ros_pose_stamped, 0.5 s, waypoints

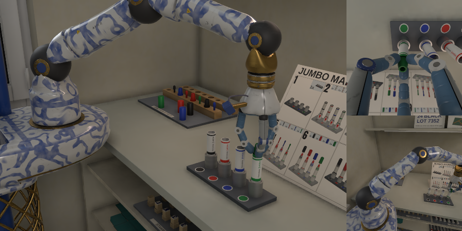R 346 -535 129, 0 -1 -100, 53 85 -1, 14, tips 0 -17 146, 11 6 146, -14 7 146. Base. Camera -291 -1138 522, 53 78 -34, 83 -56 -1
pose: {position: {x: 0.3459, y: -0.5354, z: 0.1294}, orientation: {x: 0.276, y: 0.961, z: -0.006, w: 0.000}}
gripper: {position: 0.0140}
thumb: {thumb_x: 0.0000, thumb_y: -0.0165, thumb_z: 0.1462}
index: {index_x: 0.0112, index_y: 0.0061, index_z: 0.1461}
middle: {middle_x: -0.0139, middle_y: 0.0074, middle_z: 0.1459}
base: {forward: 0.0000, left: 0.0000, turn_left: 0.000}

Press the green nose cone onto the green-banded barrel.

pose: {position: {x: 0.3504, y: -0.5239, z: 0.1745}, orientation: {x: 0.276, y: 0.961, z: -0.006, w: 0.000}}
gripper: {position: 0.0352}
thumb: {thumb_x: 0.0000, thumb_y: -0.0262, thumb_z: 0.1464}
index: {index_x: 0.0220, index_y: 0.0129, index_z: 0.1462}
middle: {middle_x: -0.0228, middle_y: 0.0123, middle_z: 0.1460}
base: {forward: -0.0003, left: 0.0000, turn_left: 0.000}
